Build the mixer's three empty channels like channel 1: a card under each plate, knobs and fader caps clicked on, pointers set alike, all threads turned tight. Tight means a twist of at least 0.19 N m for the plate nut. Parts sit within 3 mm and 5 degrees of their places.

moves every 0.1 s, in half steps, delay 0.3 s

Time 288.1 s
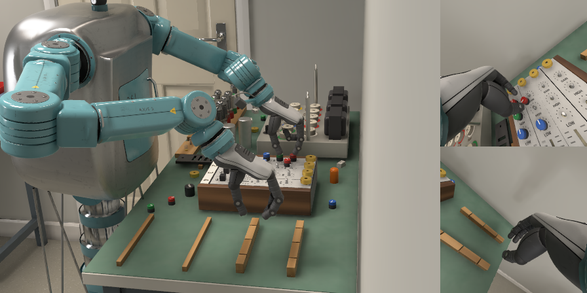C521 R508630499500600500597500477030t515524624i524569626m506569625e420572469 L532636588500600500401500511012t515473624i515435626m506456574e504602663

L498520496
L500512500
hold
hold
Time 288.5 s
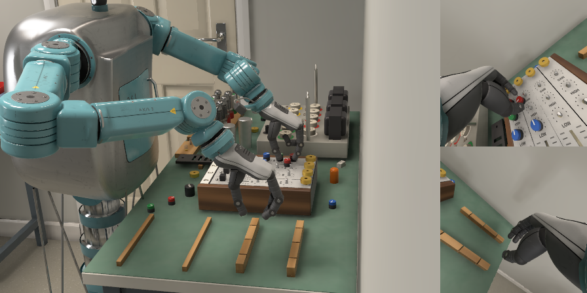C521 R508630499500600500597500477030t515524624i524569626m506569625e420572469 L532640587500600500401500511012t515473624i515435626m506456574e504603663

L500500500
Lt500496500i500504500
Lt500494500i500506500
Li500507500
Lt500495500i501507500
Lt500498500i500504499
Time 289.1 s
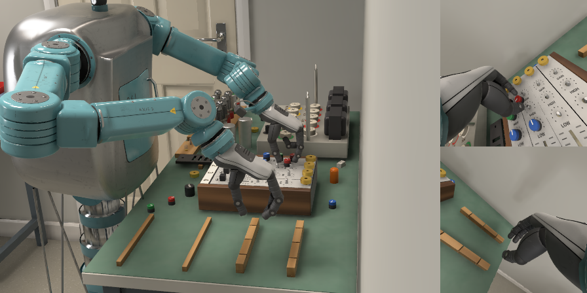C521 R508630499500600500597500477030t515524624i524569626m506569625e420572469 L532641587500600500401500511011t515472624i515435626m506456574e504603663

Lt501494498i501507497m500500499
Lt501489496i502511495m500500497
Lt501487496i502511496
Li502511496m500500497
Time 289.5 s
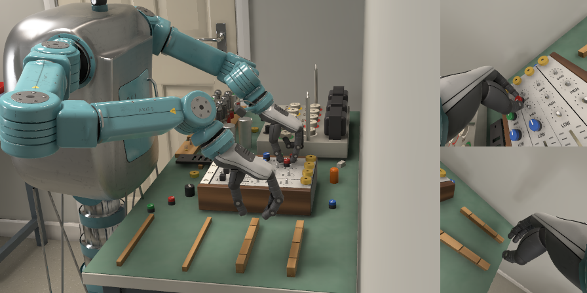C521 R508630499500600500597500477030t515524624i524569626m506569625e420572469 L532641587500600500401500511005t515469625i515441627m506456574e504603663

Lm500500497
Lm500500497
Lm500500497
hold
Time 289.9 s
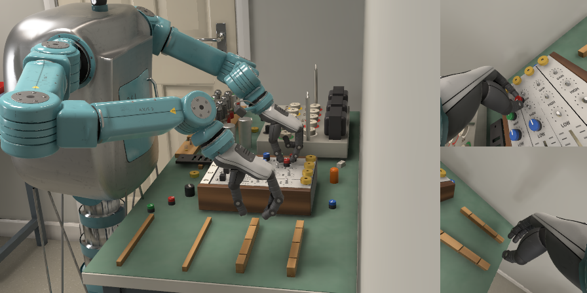C521 R508630499500600500597500477030t515524624i524569626m506569625e420572469 L532641587500600500401500512004t515468624i516442625m506456571e504603663

L500498500500502500500m500500497
L500490500500508500500
L500482500500516500500
L500484500500532500500t502487496m500500497
L502490499500550500500
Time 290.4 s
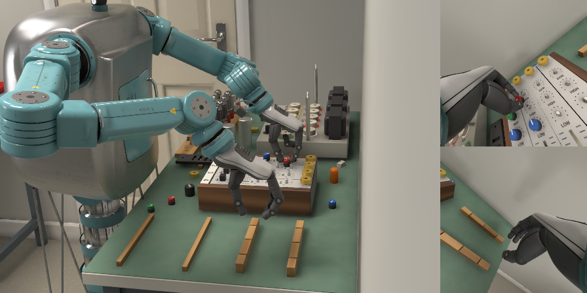C521 R508630499500600500597500477030t515524624i524569626m506569625e420572469 L532641587500600500401500512004t515468624i516442625m506456567e504603663

L503492497500560500500
L503494497500564500500
L502494495498566501500e504474540
L503496497498566501500
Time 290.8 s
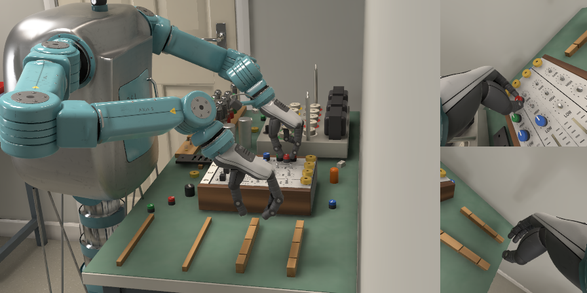C521 R508630499500600500597500477030t515524624i524569626m506569625e420572469 L532638587500600500406500535004t515468624i516441625m506456564e505601668

L503496497500566500500
L503498497500566500500
L504494494500566500500
L504496494500566500500
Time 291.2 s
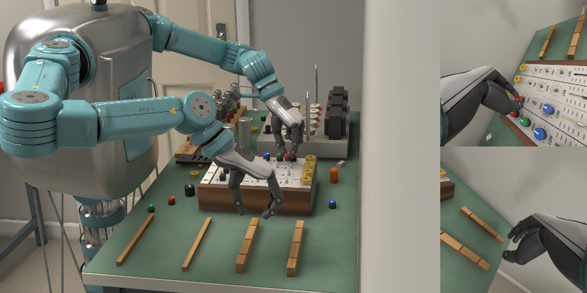C521 R508630499500600500597500477030t515524624i524569626m506569625e420572469 L532637586500600500433500574004t516467624i516441625m506456563e505596676

L502496495500566500500
L502498495500568500500
L502498495500566500500
L501498493500562500500
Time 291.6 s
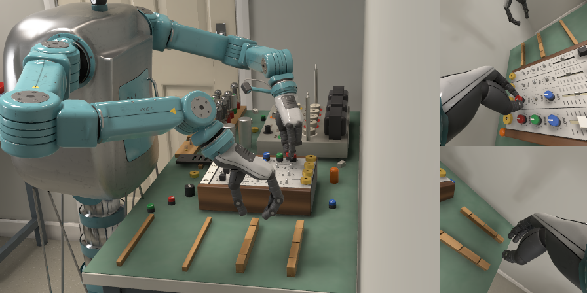C521 R508630499500600500597500477030t515524624i524569626m506569625e420572469 L533636585500600500476500597004t516467624i516441625m506456563e507592677

L501500493500556500500
L500502496500548500500
L502506499499534498500
L500508500499522498500
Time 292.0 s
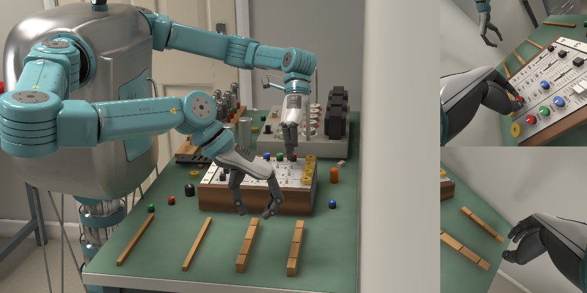C521 R508630499500600500597500477030t515524624i524569626m506569625e420572469 L534635584500600500523500597004t516467624i516441625m506456563e508591669

L500506500
hold
hold
hold
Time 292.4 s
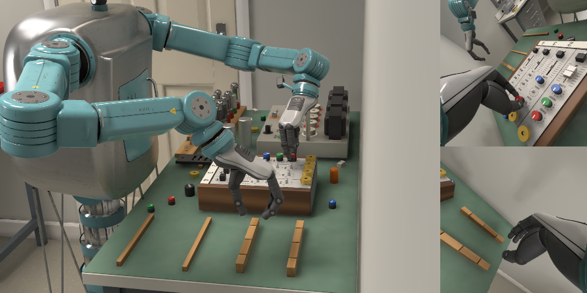C521 R508630499500600500597500477030t515524624i524569626m506569625e420572469 L534636583500600499548501588004t516467624i516441625m506456563e509591661

L500504500500506500500
L499508498500508500500
L499510498500506500500
L500510500
L500508500
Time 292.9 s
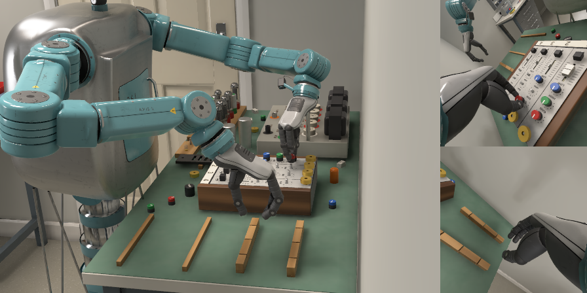C521 R508630499500600500597500477030t515524624i524569626m506569625e420572469 L534637583500600499550500586004t516467624i516441625m506456563e509591660

L500508500
L500512500
L500512500
L500508500
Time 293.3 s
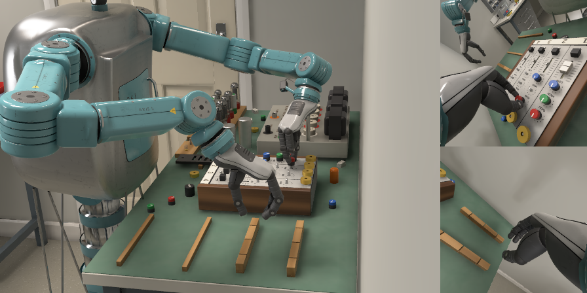C521 R508630499500600500597500477030t515524624i524569626m506569625e420572469 L534639583500600499553500585004t516467624i516441625m506456563e509592659

hold
hold
Lt501494498i501506498
Lt500501500i500501500
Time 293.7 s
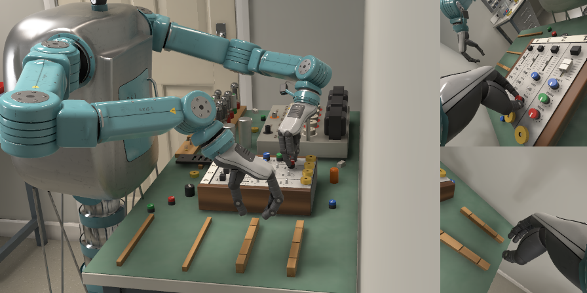C521 R508630499500600500597500477030t515524624i524569626m506569625e420572469 L534641583500600499553501585004t516467624i516441625m506456563e508593659

Li500499500
Lt500501500i500498500
Lt500502500i500498500
Lt500503500i500497500
Lt500503500
Li499497500m500501503
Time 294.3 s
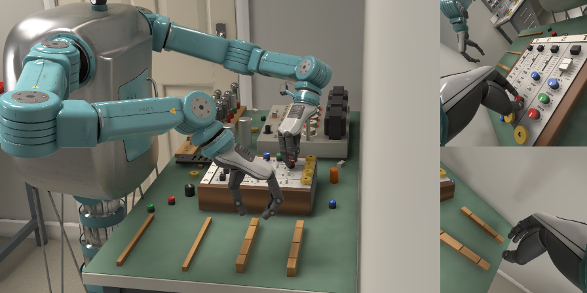C521 R508630499500600500597500477030t515524624i524569626m506569625e420572469 L534641583500600499553500585006t516469624i516439626m506456563e508593659

Lm500501507
Lm500500505
Li500499500m500500503
Lm500500502
